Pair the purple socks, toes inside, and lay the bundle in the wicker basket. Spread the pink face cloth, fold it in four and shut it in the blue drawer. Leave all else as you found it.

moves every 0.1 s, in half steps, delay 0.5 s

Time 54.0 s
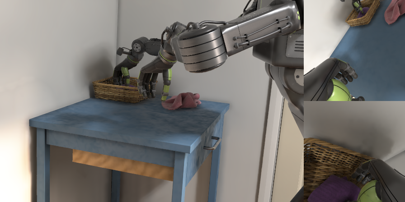C512 R473580708500600501431500573050t515514625i521579625m504580625r488580622l473582610e558533654 L512564561500600500558500419043t515482624i521425625m504424625r488424622l473422609e531517464

R592496439500444500500
R595502437498440500500
R595502437498440498500
R595504437498440498500
R594506439498440500500
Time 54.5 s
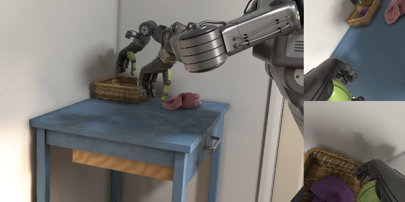C512 R482564701500600501419499559060t515509625i521584625m504584625r488585622l473587609e573539660 L512564561500600500558500419043t515482624i521425625m504424625r488424622l473422609e531517464

R592516441498442500500
R588526442498444498500
R584538444498446498500
R579544449498450500500
R562536459498462500500
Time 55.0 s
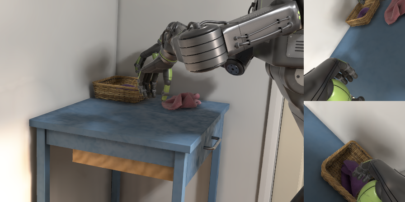C512 R508565684500600501400499507060t515509625i521584625m504584625r488585622l473587609e601544663 L512564561500600500558500419043t515482624i521425625m504424625r488424622l473422609e531517464

R543524473500474500500
R522512485500486500500
hold
hold
hold
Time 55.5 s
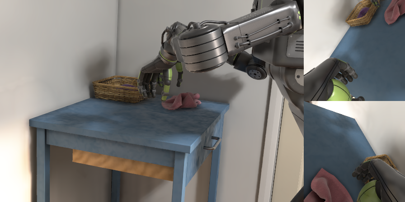C512 R530574670499600501409500459060t515509625i521584625m504584625r488585622l473587609e620547658 L512564561500600500558500419043t515482624i521425625m504424625r488424622l473422609e531517464

R502500498
R502508500
R502522502
R500536504498500498500
R500546504
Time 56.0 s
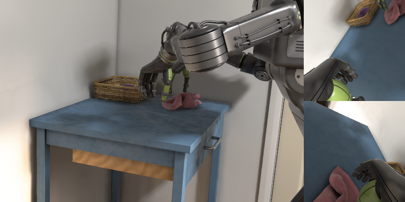C512 R534577667499600501413500451060t515509625i521584625m504584625r488585622l473587609e622547658 L512564561500600500558500419043t515482624i521425625m504424625r488424622l473422609e531517464

R502540504
R502528502
hold
R502496496
R498496486
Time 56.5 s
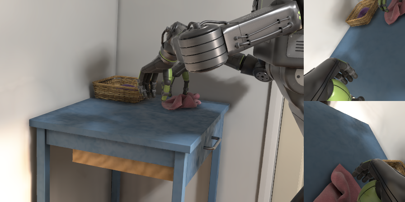C512 R534583668500600500413500451060t515509625i521584625m504584625r488585622l473587609e621548656 L512564561500600500558500419043t515482624i521425625m504424625r488424622l473422609e531517464

R491500475
R482500452t501501500
R478498432
R475498426t501503500
R475500424t502504500
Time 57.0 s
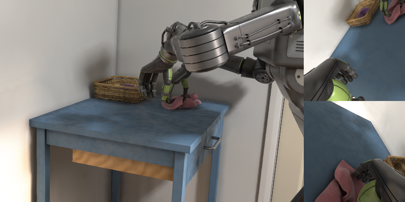C512 R534588668501600500413501451060t514509624i521584625m504584625r488585622l473587609e621549655 L512564561500600500558500419043t515482624i521425625m504424625r488424622l473422609e531517464

R475500426
R475498426500502500500
R473498427
R473500427t502503500
R475500426
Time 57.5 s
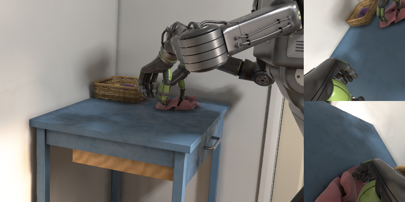C512 R528588654501600500413501451062t514507624i521584625m504584625r488585622l473587609e618553652 L512564561500600500558500419043t515482624i521425625m504424625r488424622l473422609e531517464

R475498426t502503500
R475498426t502503500
R475500426
R476500428
R474500429
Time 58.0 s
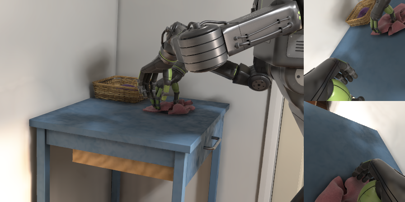C512 R521588634501600501413501451060t515509624i521584625m504584625r488585622l473587609e611558646 L512564561500600500558500419043t515482624i521425625m504424625r488424622l473422609e531517464

R474500429
R476500430t501502501
R481500440
R485500453
R493500475
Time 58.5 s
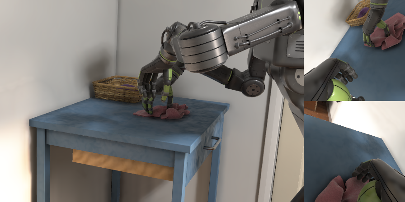C512 R513588615501600500413501451060t515510624i521584625m504584625r488585622l473587609e602562638 L512564561500600500558500419043t515482624i521425625m504424625r488424622l473422609e531517464

hold
hold
R502502502
R502500502
R502488502t502503500
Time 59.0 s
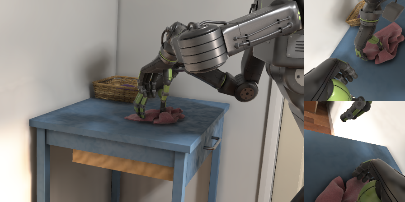C512 R507588599501600500413501451060t515509625i521584625m504584625r488585622l473587609e594565630 L512564561500600500558501419043t515482624i521425625m504424625r488424622l473422609e531517464

R502472502
R505454506500502502500t501502499 L500498502
R507440511500508502500t500505499i500495500m500495500r500495500l500493500 L497500508
R516450530500522500500t499504500 L487506528500504500500
R524468550500536500500t499504500i500495500m500495500r500495500l500494500e524504497 L479512547500508500500
R532486565500546500500t499503500i500495500m500495500r500495500l500497500e545508491 L471516562500510500500
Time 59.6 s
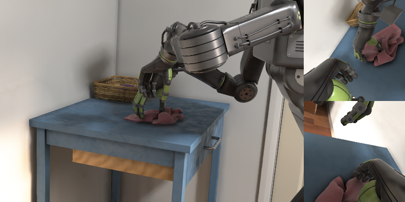C512 R507587599501600500413501451058t516511625i521584625m504584625r488585622l473587609e594564631 L512564561500600500558501419043t515482624i521425625m504424625r488424622l473422609e531517464

R537496574498554500500t500503500i500497500m500499500 L464520571500512500500
R537500578500556500500t501517497i500491499m500495499r500497500 L462520575500512502500
R537500578500558500500t500505500i500496500m500498500 L462520575500512502500
R537498578500558500500t501515497i500491499m500493499 L462520573500512502500
R537500576502556500500t499491501i500504500m500500501 L462520573500512502500
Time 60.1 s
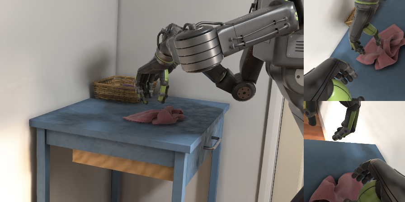C512 R511575607500600500405500470048t516516624i521579625m504579625r488580622l473580609e598565631 L508566569500600500555500417043t515482624i521425625m504424625r488424622l473422609e528518474

R537508574502556498500t499491501 L462522571502510500500
R534514569500552498500 L465524566502510500500
R526516551500540500500m500501500 L473522549500508502500
R518514534502526500500e514500496 L484514532500506502500
R510506515502514500500e507498507 L493506513
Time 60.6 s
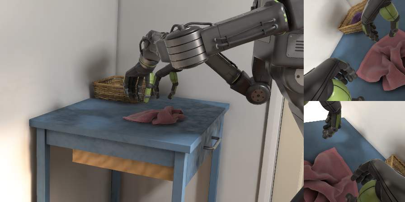C512 R521575629499600499403499523026t516530623i521569625m504573625r488576622l473578609e611566627 L497573589500600499545499411043t515482624i521425625m504424625r488424622l473422609e525519496

R502500502502504500500 L500500502
hold
L502498498
R502496500
hold
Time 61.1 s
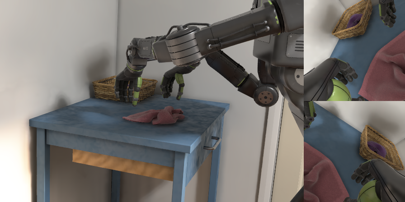C512 R528579644499600499418500557042t515519624i521575625m504575626r488576622l473578609e615566624 L490579604501600499538499407043t515482624i521425625m504424625r488424622l473422609e527520512

R502504498500502500500 L502504498
R502514496500506500500 L500516498500498500500
R501528494500512500500 L498530498
R501540490500520500500 L496544498502496502500
R501540490500520500500 L496544498
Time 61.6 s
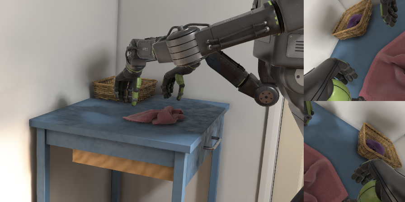C512 R528579644499600500418500558042t515519624i521575625m504575626r488576622l473578609e615566624 L490579604500600500538500407043t515482624i521425625m504424625r488424622l473422609e527520512

R503522494500514500500 L498536498
R502504496500508500500 L498522500500498500500
R502500498 L500510500
R502502498 L502502500
R502502498 L502504498
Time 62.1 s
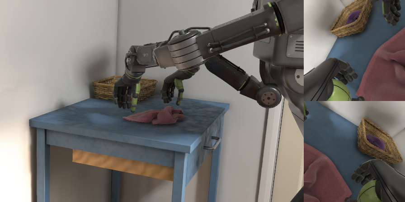C512 R528587643500600499425500567042t515518624i521575625m504575626r488576622l473578609e617567617 L489587604500600500540500408043t515482624i521425625m504424625r488424622l473422609e530524515

R502502498t500505500i500496500m500495500r500495500l500494500 Lt500494500i500504500m500505500r500505500l500504500
R504500498 L504502496
R504498496t500505500i500496500m500495500r500495500l500494500 L503502494i500504500m500505500r500506500l500504500
Rt500504500i500496500m500494500r500495500l500495500 Lt501495500i500504500m500505500r500506500l500504500
Rt500504500i500496500m500495500r500495500l500495500 L502504496t501495500i500504500m500505500r500506500l500505500
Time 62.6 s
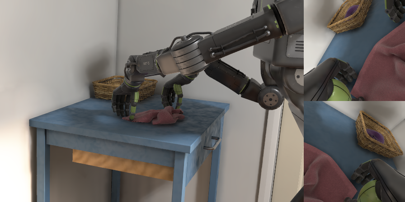C512 R528589642500600499429500570042t515518624i521575625m504575626r488576622l473578609e617568615 L488592604500600500541500409043t515482624i521425625m504424625r488424622l473422609e531526517

R504498498t500504500i500496500m500494500r500494500l500495500 L504504496i500504500m500505500r500506500l500505500
Rt500504500i500496500m500494500r500494500l500496500 L503504494t500494500i500504500m500505500r500506500l500505500
R502498496t500504500i500496500m500494500r500494500l500496500 Lt500494500i500504500m500505500r500506500l500505500
R502496496t500504500i500496500m500494499r500494500l500496500 L504502496t500494500i500504500m500505500r500506500l500505500
Rt500504500i500496500m500494499r500494500l500496500 Lt501493499i500505500m500505500r500506500l500506500
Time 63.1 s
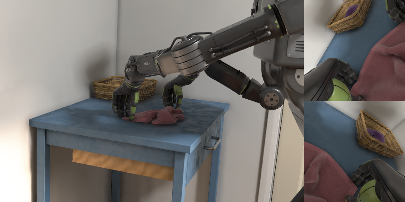C512 R528590642500600499429500570028t515525624i521569625m504566626r488568622l473569609e617568615 L488592604500600500541500409031t515478625i521431625m504433625r488433622l472429609e531526516

R504498498t500504500i500496500m500495500r500494500l500496500 L501504494t501493499i500505500m500505500r500506500l500506500
Rt500504500i500496500m500496500r500494500l500496500 Lt501494500i500505500m500505500r500506500l500506500
R504498496t500505500i500496500m500496500r500494500l500496500 L503502494t500495500i500505500m500505500r500506500l500506500
R504498496t500505500i500496500m500496500l500496500 L503502494t500495500i500505500m500505500r500506499l500506500
R504498496t500505500i500496500l500496500 L503504494t500494500i500505500m500505500r500505499l501506500
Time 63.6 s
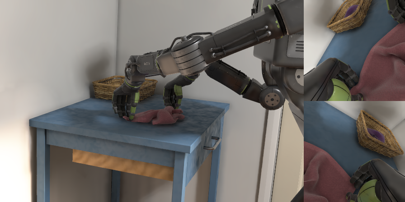C512 R529590641500600499429500570015t515531624i521564625m504558625r488560622l473563609e617568615 L489592603500600500541500409021t514473625i521436625m504439625r488442622l472436609e531526515

Rt500505500i500496500l500496500 L503504494t500493500i500506500m500505500l501506500
R504500498t500505500i500496500l500497500 Lt500493500i500506500m500506500
R504502498i500495500l500498500 L503504494t501495499i500507499
R504502498t500504499i500498500m500499500r500496500l500496500 Lt501493499i500504499m500503499
Rt501518492i500491496m500494497l500495500 Lt502476492i499512495m501507496
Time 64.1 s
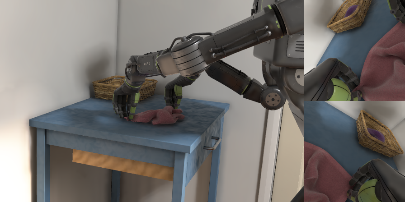C512 R529590641500600499429500570002t515537624i521557625m504552625r488551622l473557609e618568614 L489592602500600500541500409007t515467625i521444626m504447626r488451622l472446610e531526514

Rt504534482i499483491m501490495 Lt505461481i497521490m501512493
Rt506541473i498477487m501487493 Lt507451471i496527486m502516491
R500498498t507538475i498477488 Li496526486
hold
Li496527486
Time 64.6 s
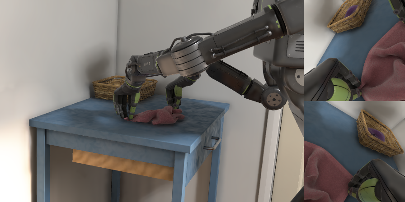C512 R530590641500600499429500570000t515542624i521553626m504550625r487549622l472552609e619567614 L489591602500600500541500409000t515464626i522448626m504450627r488453621l473451610e530526513

R502498498 Lt507452471
Rt506533477i497477488m499489493r500501500l500501500
Rt503518489i498488494m499497497r499508501l498507501e501498510
R500496500502502500500t500490500i499507499m498515500r499519501l498518502e500498518 Lm503515491
R500494500t499470503i499515500m498523501r500526500l499524501e499498522
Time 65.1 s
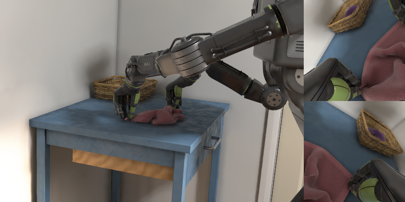C512 R530590640500600499429500570000t516549622i522554625m506549625r488547622l473549609e619567614 L489592602500600500541500409000t514462625i522448626m503451627r488453621l473451610e530527513

R498492500t499469503i499517500m499519501e497496523
R498490502t499478502i500515501m500514501r501512499l501509499e497496523
R498492500m500507500l502506499e497496523
R498492500i500503500l501504499e497496525
R498492500t500499500e495496523
R498492500e493498513
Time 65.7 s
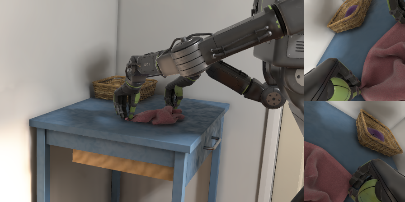C512 R529590641500600500429500571027t515527624i521568625m504568625r487572622l471572611e619567618 L489592602500600500541500409000t514461625i522448626m503451627r488453621l473451610e530527513

R498492500e493498505
R498492502
R498492502
R500494500502500498500
R500496500
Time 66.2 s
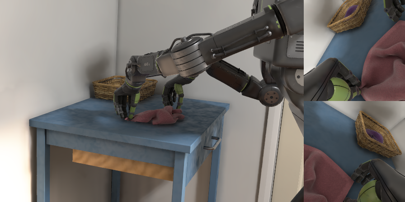C512 R528588641500600500429500571042t515518624i521575625m504575625r488576622l472578609e618566624 L489592602500600500541500409000t514461625i522448626m503451627r488453621l473451610e530527513

hold
hold
hold
R500498498500498502500
R496502496500494502500
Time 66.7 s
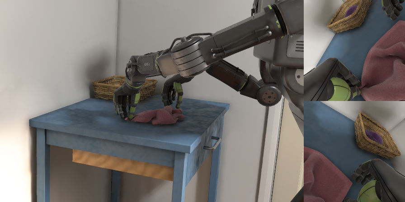C512 R528587642501600501429500571042t515518624i521575625m504575625r488576622l472578609e616566624 L489592602500600500541500409000t514461625i522448626m503451627r488453621l473451610e530527513

R491504495500486500500
R487504493498478500500
R485506494498476500500
R485512494500476502500
R487516495500480502500
R494518497500488500500
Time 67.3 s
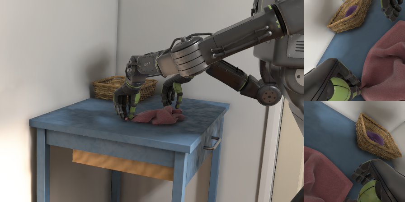C512 R527588642500600501426500567042t515518624i521575625m504575625r488576622l472578609e617566626 L489592602500600500541500409000t514461625i522448626m503451627r488453621l473451610e530527513

R498514496
R500510496
R500508498 Li496528485
R502506498t502502500i500501500
R502504498500500502500
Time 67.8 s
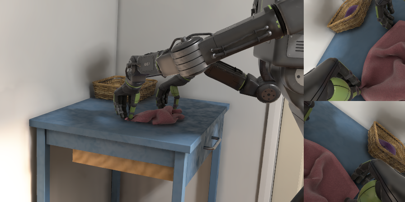C512 R523591641500600500414500552043t514517624i521575625m504575625r488576622l472578609e617564631 L489592602500600500541500409000t514461625i522448626m503451627r488453621l473451610e530527513

Rt503502501i500499500m500499500r500498500l500499500
R504502498t502505500i500496500m500495500r500495500l500495500
Rr500495500
R504504498t501505500i500496500m500495500r500494500l500495500
Ri500496500m500495500r500494500l500495500
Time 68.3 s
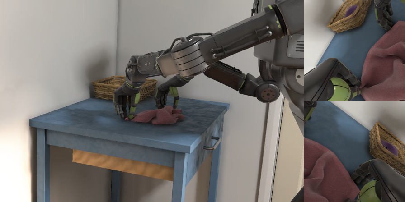C512 R523591640500600500414500551043t513517624i521575625m504575625r488576622l472578609e617564631 L489592602500600500541500409000t515461625i522448626m503451627r488453621l473451610e531527513

R504502498t501505500i500496500m500495500r500494500l500495500
R504502498t501505500i500496500m500495500r500494500l500495500
R504502498t501505500i500496500m500495500r500494500l500495500
R504502498t501506500i500495500m500495500r500494500l500495500
Rt501501500i500495500m500495500r500494500l500495500
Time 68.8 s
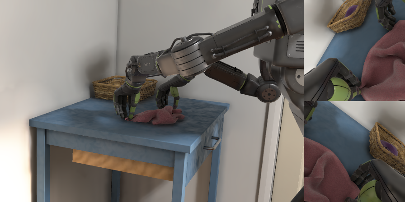C512 R523591640500600500414500551035t514520624i521570625m504569625r488569622l472571609e618564631 L489592602500600500541500409000t515461625i522448626m503451627r488453621l473451610e531527513

R504504498i500495500m500495500r500494500l500495500
R504502496t501499500i500495500m500495500r500494500l500494500
R506502495i500495500m500495500r500494500l500494500
Ri500495500m500495500r500494499l501494500
Ri500495500m500495500r500494499l501494500
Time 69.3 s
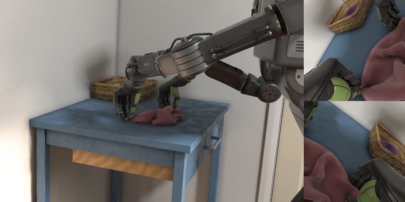C512 R524591640500600500414500551024t514523625i521563625m504561625r488559622l472563609e618564631 L489592602500600500541500409000t515461625i522448626m503451627r488453621l473451610e531527513

R506504495i500494500m500495500r500495500l500494500
Ri500494500m500495500l500495500
R506504495i500494499m500495500
R506504495t501503500i500496499m500499500
Rt502522495i499489496m500495497
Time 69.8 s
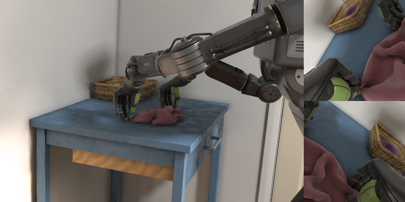C512 R524591640499600500414499551015t514524624i521555626m504553625r488549621l473553609e619564630 L489592602500600500541500409000t515461625i522448626m503451627r488453621l473451610e531527513

Rt504537486i498482491m501491494
Rt506544478i497477488m501488493
R502502498t506543477i497477487m501487493
hold
Rt506543477i497476486
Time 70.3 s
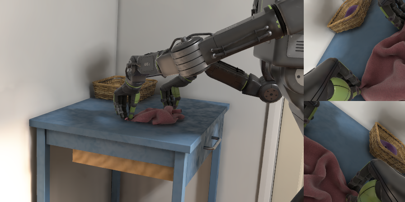C512 R525591639499600500414499551004t515529624i521548625m504548625r488547622l473549609e619564630 L489592602500600500541500409000t515461625i522448626m503451627r488453621l473451610e531527513

hold
R504494498500500498500t506543477 L504496496
R504482498500498498500 L507484493500498500500
R506460497500494500500 L513460490498494500500
R508436497500492500500 L519436490498492500500
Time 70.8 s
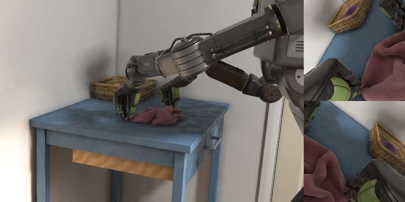C512 R525591639499600500414499551000t515533623i521548625m503546625r488547622l473549609e620564630 L489592602500600500541500409000t515461625i522448626m503451627r488453621l473451610e531527513

R510424497500490498500 L525422489498490498500
R510420497498488496500 L525420487498490498500
R510420497498486496500 L528420485498488498500
R512422497500484496500 L536422484496486496500e484464480
R514424496499478494500e457478547 L546424479496482496500e484462482
